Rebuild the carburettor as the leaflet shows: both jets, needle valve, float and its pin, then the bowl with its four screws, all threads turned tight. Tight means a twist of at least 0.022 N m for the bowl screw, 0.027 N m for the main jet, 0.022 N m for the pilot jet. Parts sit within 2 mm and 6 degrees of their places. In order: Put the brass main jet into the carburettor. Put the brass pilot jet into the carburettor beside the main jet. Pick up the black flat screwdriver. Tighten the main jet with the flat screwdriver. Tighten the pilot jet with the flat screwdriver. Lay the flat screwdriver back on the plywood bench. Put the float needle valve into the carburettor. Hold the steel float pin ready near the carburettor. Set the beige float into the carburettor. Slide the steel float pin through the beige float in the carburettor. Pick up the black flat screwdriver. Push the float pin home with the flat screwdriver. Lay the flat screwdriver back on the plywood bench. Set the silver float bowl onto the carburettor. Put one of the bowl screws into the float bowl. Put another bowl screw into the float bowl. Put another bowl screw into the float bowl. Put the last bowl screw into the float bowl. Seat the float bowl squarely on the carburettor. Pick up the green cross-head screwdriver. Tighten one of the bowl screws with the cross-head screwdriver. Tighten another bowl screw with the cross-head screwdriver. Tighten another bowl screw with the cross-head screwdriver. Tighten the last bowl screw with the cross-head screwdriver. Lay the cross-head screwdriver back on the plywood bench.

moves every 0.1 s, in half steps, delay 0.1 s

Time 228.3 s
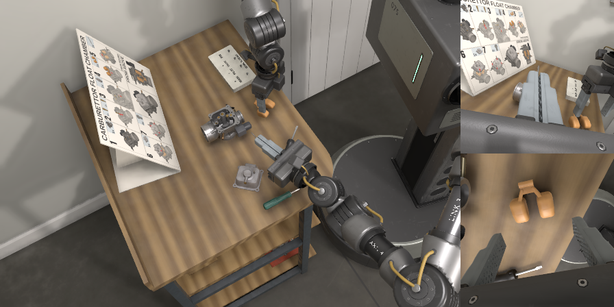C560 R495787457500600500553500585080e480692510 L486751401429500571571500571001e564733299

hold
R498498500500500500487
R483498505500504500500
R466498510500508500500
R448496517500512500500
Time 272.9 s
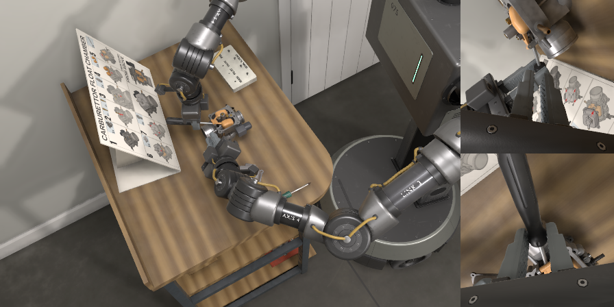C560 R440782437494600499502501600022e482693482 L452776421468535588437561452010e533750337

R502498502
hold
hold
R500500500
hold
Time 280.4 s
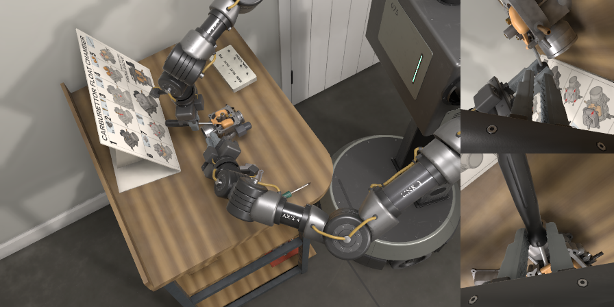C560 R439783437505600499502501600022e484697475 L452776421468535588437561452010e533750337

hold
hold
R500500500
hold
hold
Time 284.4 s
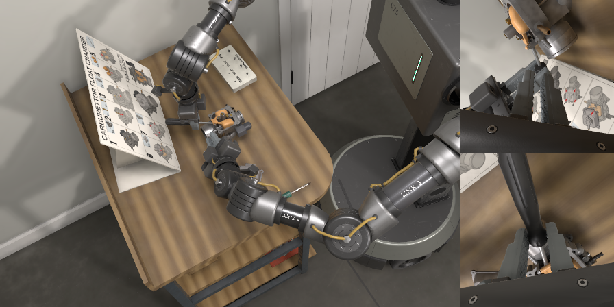C560 R440783437502600500502500600022e483696477 L452776421468535588437561452010e533750337

R500506500501500486500
R500504500500500488500
hold
hold
R500498500500500500500
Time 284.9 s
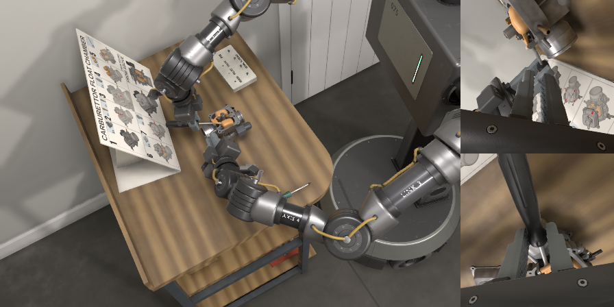C560 R440784437511599500502500600022e486700470 L452776421468535588437561452010e533750337

hold
R500498500
hold
hold
hold
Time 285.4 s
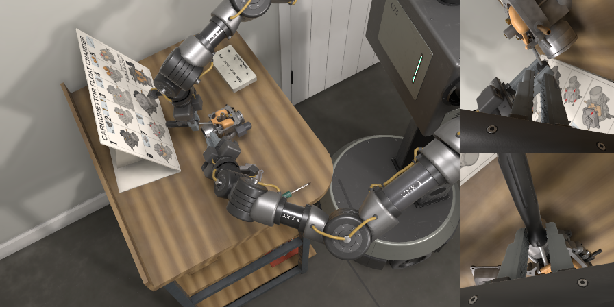C560 R440784437511599500502500600022e486700470 L452776421468535588437561452010e533750337

hold
hold
hold
R502500500500500502500
R502498500499500506500
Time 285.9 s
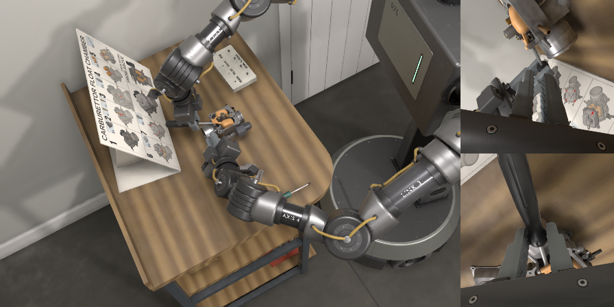C560 R440784437511599499502500600022e486700470 L452776421468535588437561452010e533750337

hold
R500498502
R500502500
hold
hold
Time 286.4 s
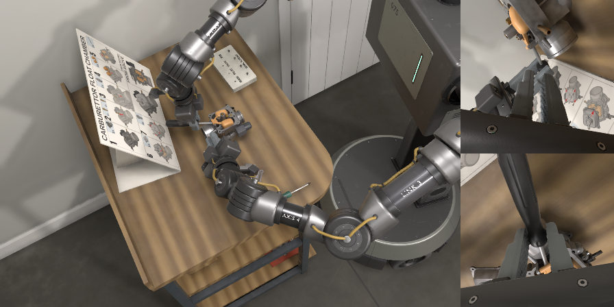C560 R440784437508600499502501600022e485698473 L452776421468535588437561452010e533750337

hold
R498500502
hold
R498500500
hold
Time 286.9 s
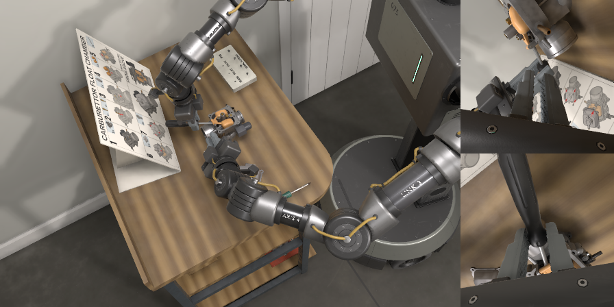C560 R439784437508600499502501600022e485699473 L452776421468535588437561452010e533750337

hold
hold
hold
R498500502
hold
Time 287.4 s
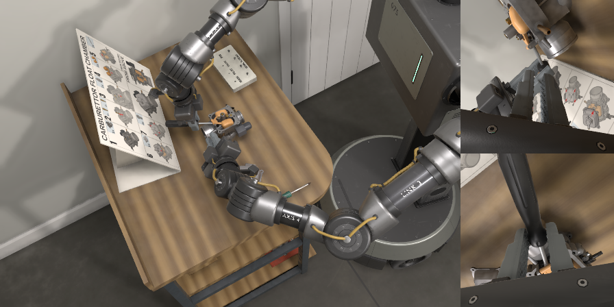C560 R439784437508600499502501600022e485699472 L452776421468535588437561452010e533750337

hold
hold
hold
hold
hold
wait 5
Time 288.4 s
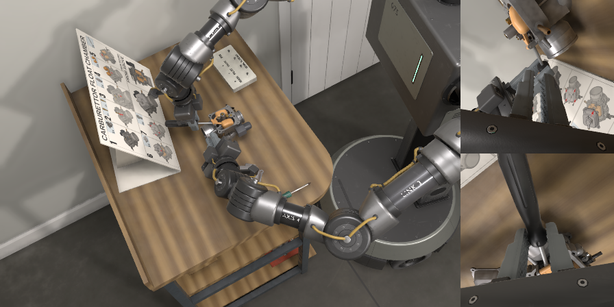C560 R439784437508600499502501600022e485699472 L452776421468535588437561452010e533750337

hold
R500500500
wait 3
R500500500
hold
hold
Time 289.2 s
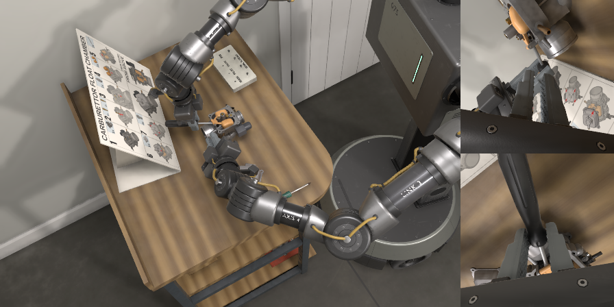C560 R439784437508600499502501600022e485699472 L452776421468535588437561452010e533750337

hold
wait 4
R500498500
hold
hold
R500498500
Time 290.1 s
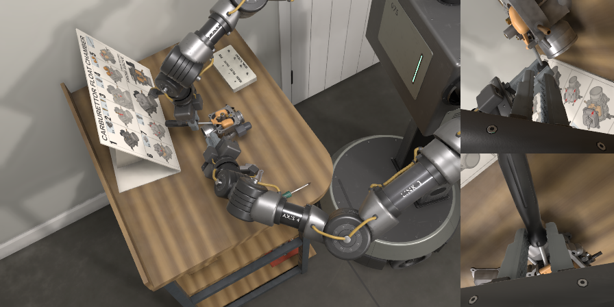C560 R439784437508600499502501600022e485699473 L452776421468535588437561452010e533750337

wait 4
R500498498
R498498498
R496500497
R492500499
R490500500
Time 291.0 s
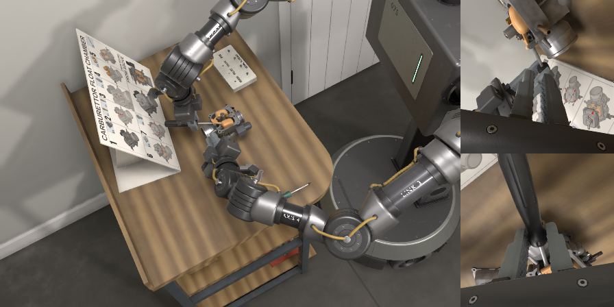C560 R439784437508600499502501600022e485699472 L452776421468535588437561452010e533750337

R484498501
R482498501
R480498500
R480498498
R484496499
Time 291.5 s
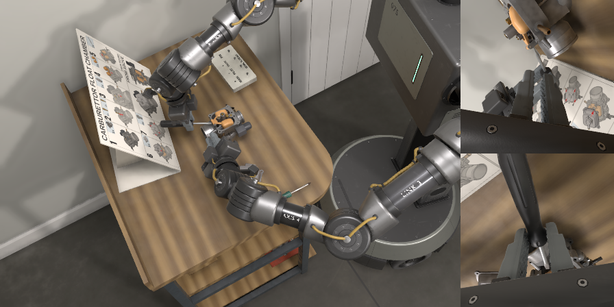C560 R435783437508600499502501600022e487702466 L452776421468535588437561452010e533750337

R490496498
hold
hold
hold
hold
R496476501501500508500 L515500486486506512530
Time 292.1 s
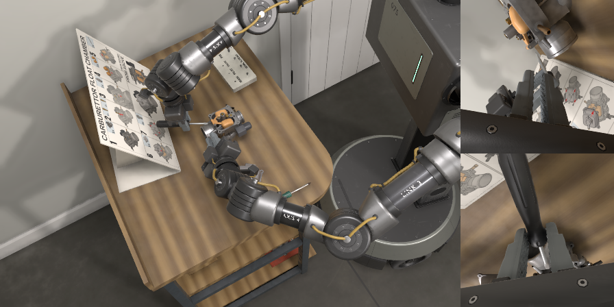C560 R433783437508600499502501600022e488704463 L452776421468535588437561452010e533750337

R493454503501500516500 L532502471469514525500
R499434504502500521500 L554504451450528540500
R515436507503500519500 L570506437437538548500
R532442512502500513500 L581506425428550552500
R552454517499498506500e486434591 L586506420424558549500
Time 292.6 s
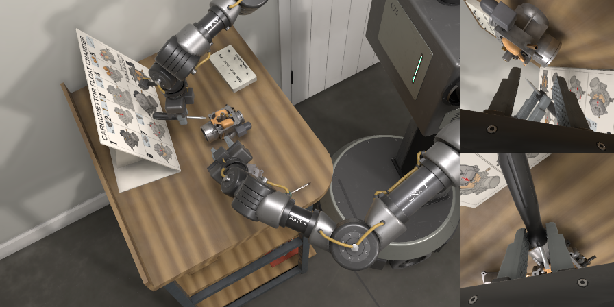C560 R434772438495600501502499600022e484689478 L463777411471556578416523452040e537739324

R574466519500490500500e494436580 L586506418425568545500
R593476517503482496500e500444567 L586506418426574540500
R610490510504466491500e504460547 L586506418429580532500
R620502501506452489500 L586502416432582526500e497398483
R633512497507440485500e502488511 L587502414434588519500e497376491
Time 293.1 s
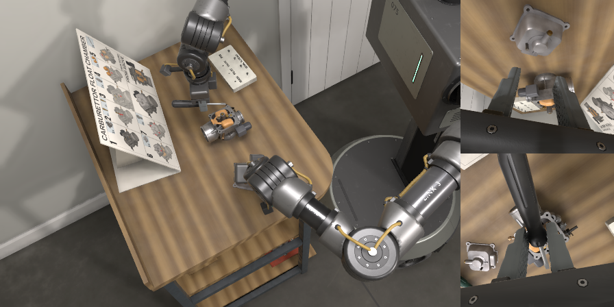C560 R451765441494600501490499600022e484679491 L481778393481584551403477502040e538722316

R641514495507436485500e503488505 L587500414437590511500e495364503
R646522492505434483500e502496488 L584498418442590504500e495370517
R639534486505432485500 L577498424450584497500e493386527
R623556471507434485500 L562496440461566493500e493412529
R605574460510436488500 L543498455473548493500e494446523
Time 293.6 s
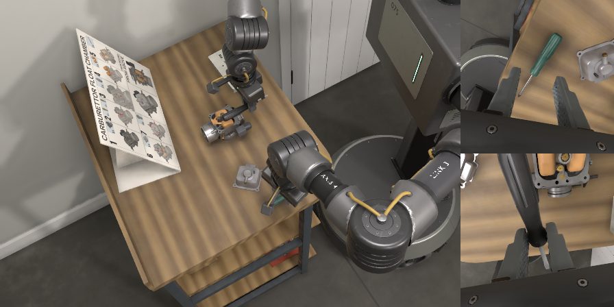C560 R484769439503600505441498581022e485676492 L501778373495599512436487576040e538693317

R588584453510442490500 L521498475485526495500
R574584452510448492500 L508500489
R558578462507458493500
R541568473503470494500
R521562485500484498500
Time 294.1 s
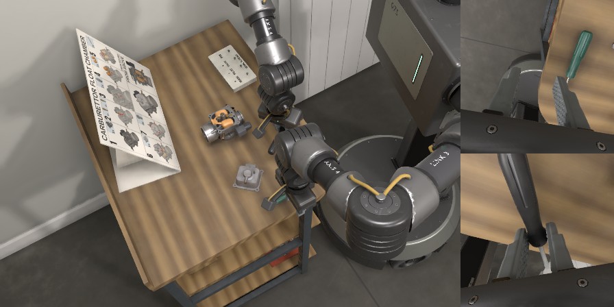C560 R504788428507598516411499545022e488688469 L507778367500600500454500589040e537686320

R509558494e499554484
R500546500
R500532500500500500500
R500514500
R502504500500500500516
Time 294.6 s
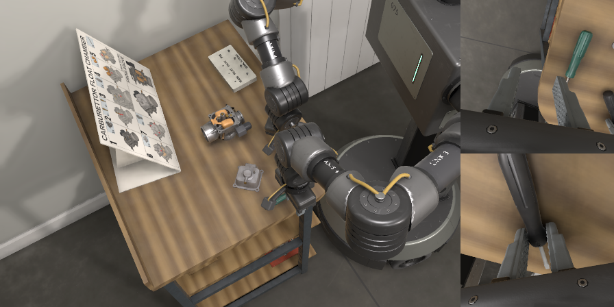C560 R507801426507598517408500538022e489699464 L507778367500600500454500589040e537686320

hold
hold
hold
R500500500
hold
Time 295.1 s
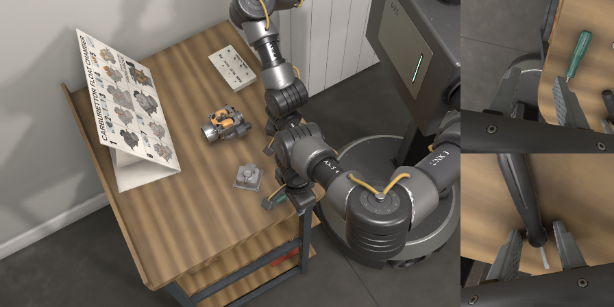C560 R507802426507598517408500539038e488699464 L507778367500600500454500589040e537686320

hold
R500478500
R500460500500500500540
R496452497500508502540
R493462495499522504540
R484470489501542508532
R477474482500562510500
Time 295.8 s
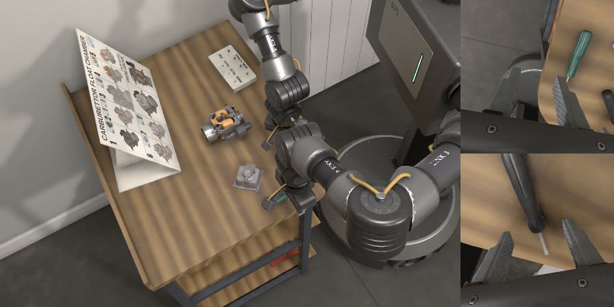C560 R507794426507598516410499544067e488694465 L507778367500600500454500589040e537686320

R470472476501582514500e504480499
R464468473501596516500e507472497
R461464469501604516500e507476497
R461464469499608516500e507476497
R461472471499608516500e507482495
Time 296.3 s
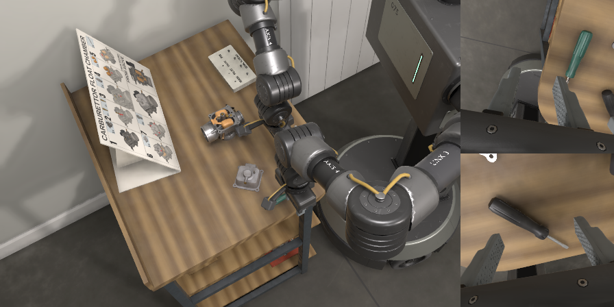C560 R498786419506599512468490594084e489689465 L507778367500600500454500589040e537686320

R459478470499608514500e503496496
R461488471498608512500e503502492
R461496469498606512500e504506489
R461508469498606512500e502518488
R463516469496608509500e503526482
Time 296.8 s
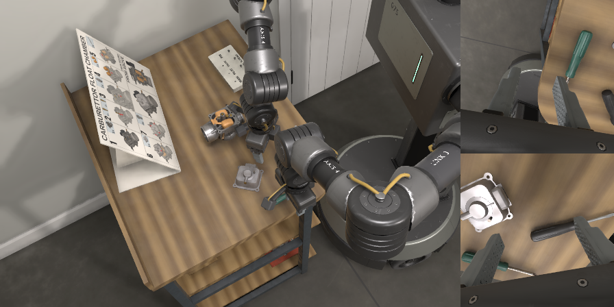C560 R488782412503600507556492582084e490689463 L507778367500600500454500589040e537686320

R461522471496608509500e502526486
R461524471497608508500e503534484
R463524471495602507500e503540482
R466522474495594505500
R473516479495576503500
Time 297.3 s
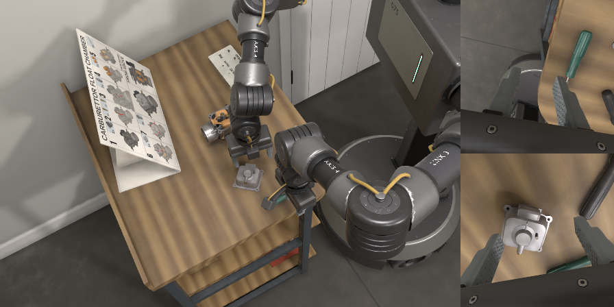C560 R479787405501600502600499508084e491698459 L507778367500600500454500589040e537686320

R480512486498554502500e506514487
R489506492498528502500e506498491
hold
hold
hold
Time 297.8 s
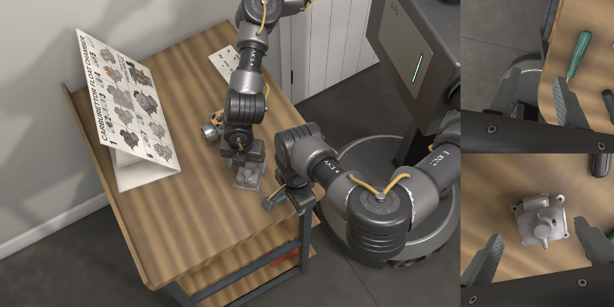C560 R475789402500600500597500475084e492699457 L507778367500600500454500589040e537686320

hold
R504524501
R508548499
R508562501
R502554500
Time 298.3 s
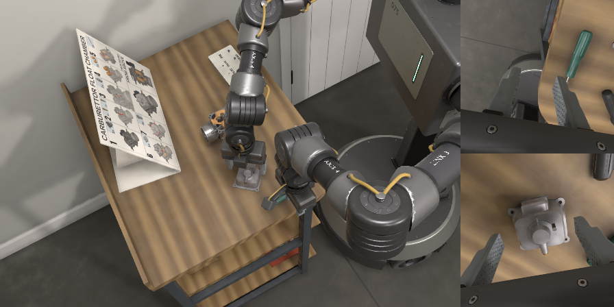C560 R476794402500600500597500475084e492702457 L507778367500600500454500589040e537686320

R500534500
hold
hold
hold
hold
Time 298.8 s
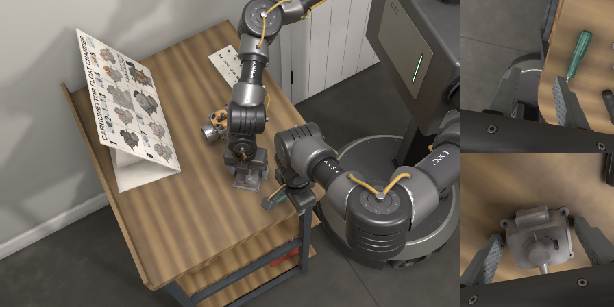C560 R476801402500600500597500476084e492708456 L507778367500600500454500589040e537686320

R500500500500500500460
R500500500500500500460
R500500500500500500460
R500500500500500500460
R500500502500500500490
R500500502500500500490
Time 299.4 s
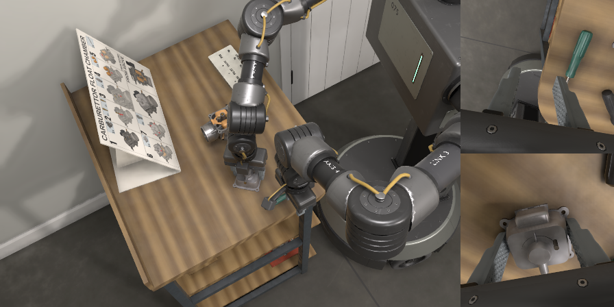C560 R476801402500600500597500476067e492708456 L507778367500600500454500589040e537686320

R500500500500500500490
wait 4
R500480500
R500460502
R497448506500492500500
R496450511500480500500
R488444524500458500500e491442525
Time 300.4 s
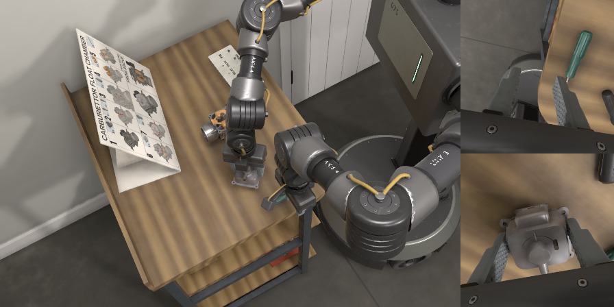C560 R476794403500600500598500479067e491702458 L507778367500600500454500589040e537686320

R483438536500440500500
R478428545500422500500
R477424549500414500500
R475424550500410500500
R475432550500410500500
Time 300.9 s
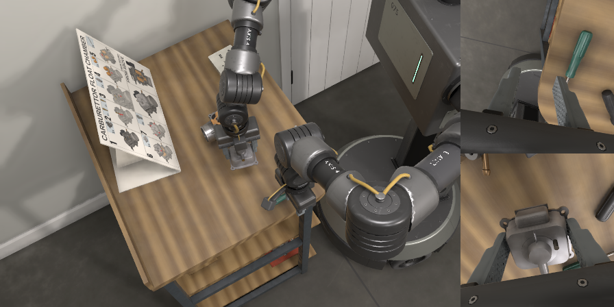C560 R471778412500600500593501537067e489684469 L507778367500600500454500589040e537686320

R475446550500410500500e505434540
R474460552502408500500
R474480552502408500500
R474494552500410500500
R473510550500410498500e489496537
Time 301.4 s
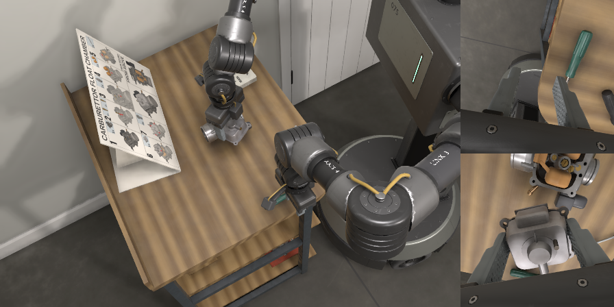C560 R466768423500600500548500588067e490673477 L507778367500600500454500589040e537686320

R473518550500410500500e483512540
R475526548500412500500e480522541
R477524549500416500500e480524541
R481520539500430500500
R487514528500450500500
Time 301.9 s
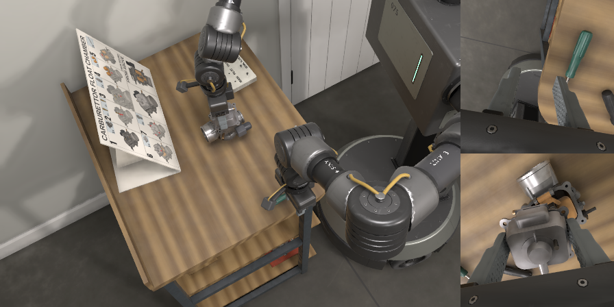C560 R459773437500600500469500595067e486676488 L507778367500600500454500589040e537686320

R493506515500472502500e496504511
hold
R500498500500498500500
R500500500
hold
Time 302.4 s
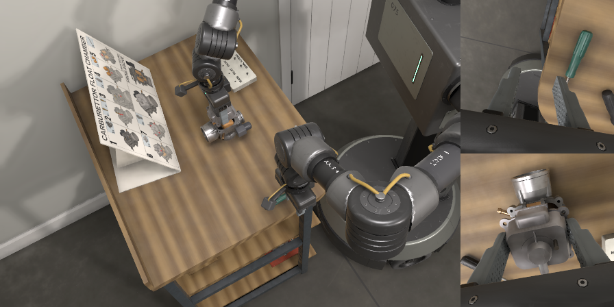C560 R458774439500600500453500588067e485676489 L507778367500600500454500589040e537686320

R500502498506500503500
R500504498515500509500
R501508494522500512500e510512447
R501510494524500512500e511518441
R503514496519500509500
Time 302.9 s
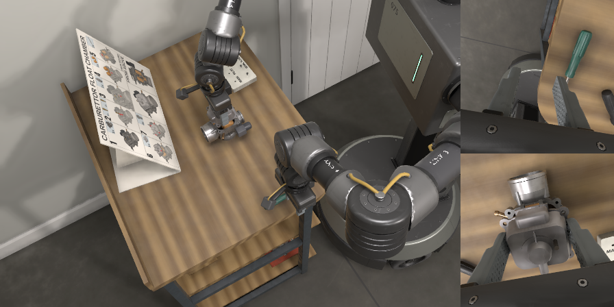C560 R458775439495599510454489588067e487678480 L507778367500600500454500589040e537686320

R500520500511500506500
R500518502
hold
R502502500
hold
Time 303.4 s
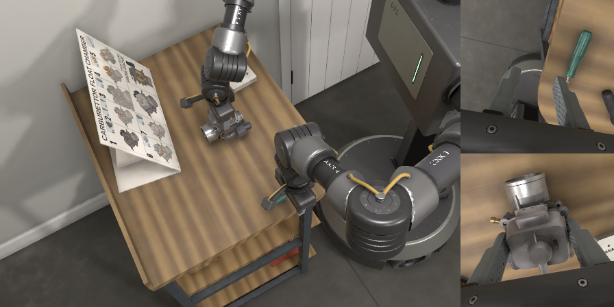C560 R458779439491598517454481587067e487681476 L507778367500600500454500589040e537686320

hold
hold
hold
R498508500
R498514500
hold
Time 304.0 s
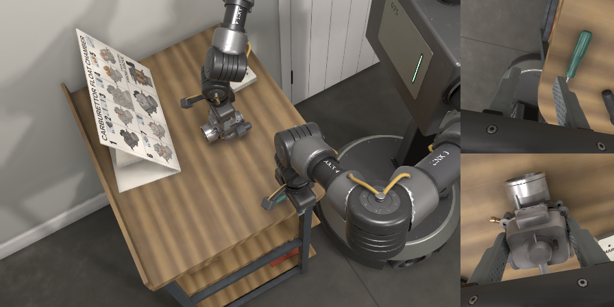C560 R458780439491598517454481587067e487682476 L507778367500600500454500589040e537686320

R500504502
hold
R499502504498500498500
hold
R497504504496500497500
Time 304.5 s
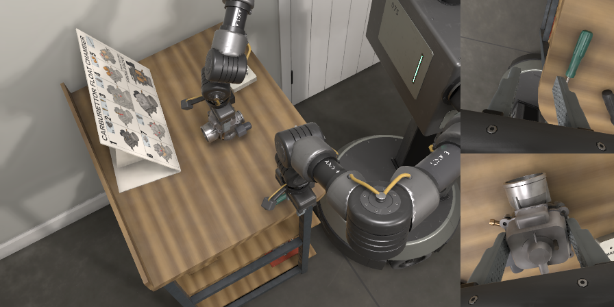C560 R458781439491598516454482587067e487682477 L507778367500600500454500589040e537686320

hold
hold
R500504502
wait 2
R500502502
R500500502
hold
R500498502
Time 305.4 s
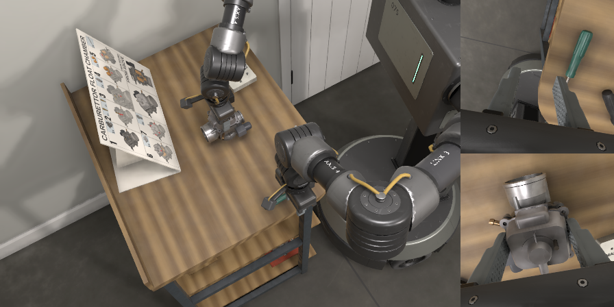C560 R458781439492599515454483587067e486682478 L507778367500600500454500589040e537686320

hold
hold
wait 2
R500500500498500498500
R500502500496500497500
R500504502492500497500
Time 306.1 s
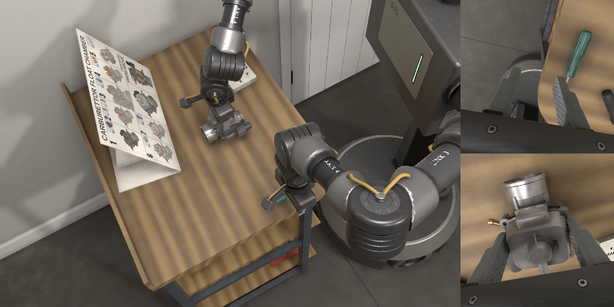C560 R457780439493599515454484587067e486682478 L507778367500600500454500589040e537686320

R500504502492500497500
R500502502491500494500
R500502500491500494500
R500502500491500494500
hold
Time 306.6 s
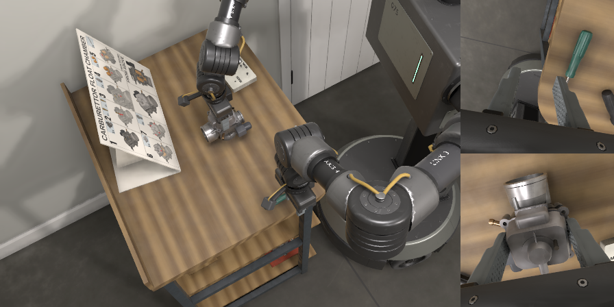C560 R457781439497600507453492588067e484683484 L507778367500600500454500589040e537686320

hold
hold
hold
R502500500496500499500
R502502500492500497500
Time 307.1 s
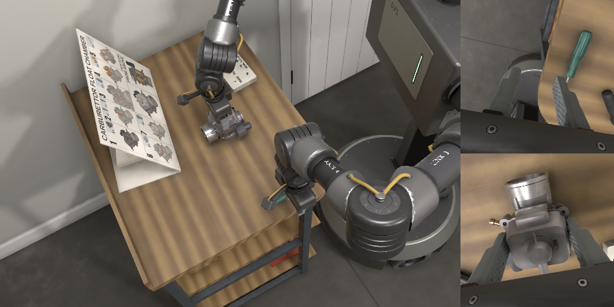C560 R457781439498600506453494588067e484683485 L507778367500600500454500589040e537686320

R502504500491500494500
R502506502493500495500
hold
R500506500
R500504500
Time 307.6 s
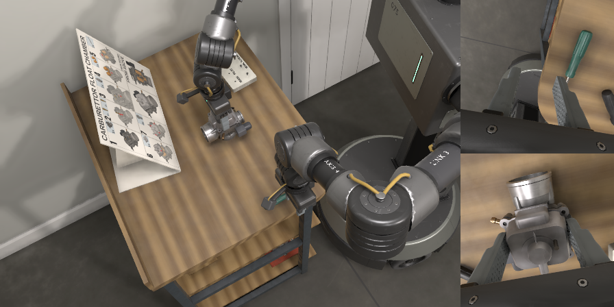C560 R457782439500600500453500588067e483684489 L507778367500600500454500589040e537686320

hold
hold
R500500502
hold
R500502500
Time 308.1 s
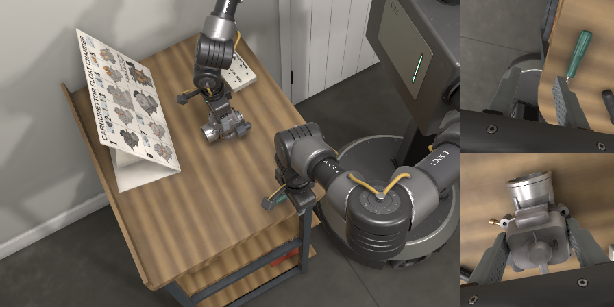C560 R457783440500600500453500588067e483685489 L507778367500600500454500589040e537686320

R500502500
hold
R502502500
hold
hold
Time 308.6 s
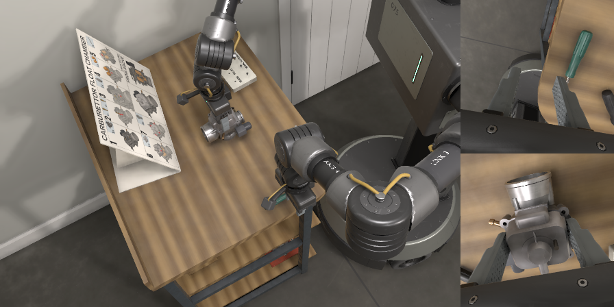C560 R457783440500600500453500588067e483685489 L507778367500600500454500589040e537686320

hold
hold
R500502500500500500511
hold
hold
